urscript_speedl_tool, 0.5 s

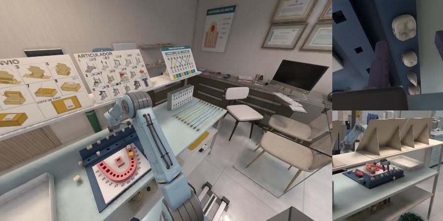R -367 594 585, -21 96 18, -63 -27 73, 51. Base. Camera 697, 0 56 83, 100 0 0

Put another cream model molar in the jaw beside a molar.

speedl(in_tool([0.001, 0.011, 0.004, 0.00, -0.05, -0.05]), a=5)
rq_move(76)
set_base([0.000, 0.000, 0.000])
